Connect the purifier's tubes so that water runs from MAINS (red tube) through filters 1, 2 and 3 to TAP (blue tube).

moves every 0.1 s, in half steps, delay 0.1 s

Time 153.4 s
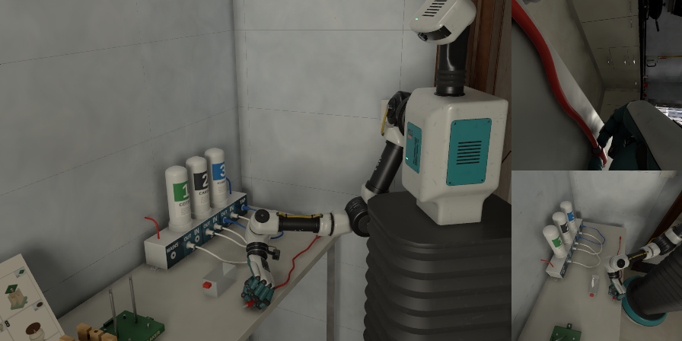C519 R489703560447572456564500423003t518534605i518560607m506543571r490540563l479539557e575655598

Rt501514494i503485493m500500497r500500497l501501498
Rm500500497r500500497l500500498
Ri502484491m500500497r500500497l500500498
hold
Rt501514493i503484491m500500497r500501498l500501498
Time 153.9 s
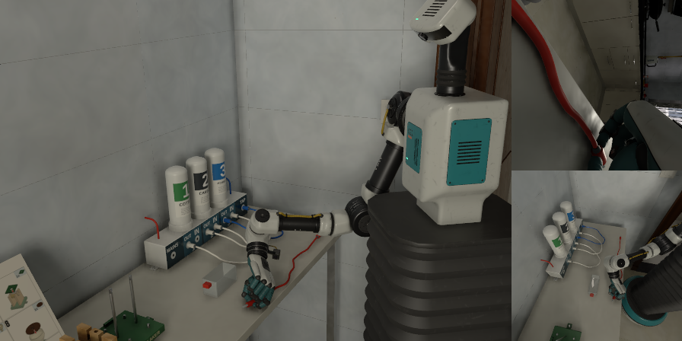C519 R490703560446572456564500423002t518535606i518560608m506543566r491540559l479539554e575655598

hold
R500494498499500502500
R502480500497500503500m500501499r499501499l500501499
R502456501496500507500
R500430500492500510500t502512494i500486492m500501499r499501499l500501499
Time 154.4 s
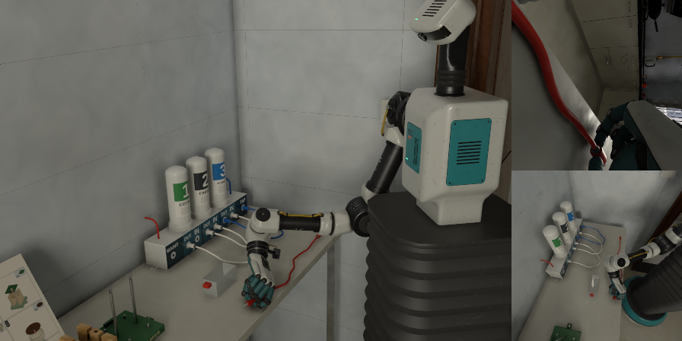C519 R490701560446571455564500423002t517535605i521559608m506544563r490541557l478541552e576655598

R499410502489502515500t502507497i499491495m500501499r500501499
R496396511486502518500t502504498i497494495r500502499
R487402532486506518500t503506498i496492495
R471422562487512515500t502509496i500490494
R457452588492518510500t501511495i501489493
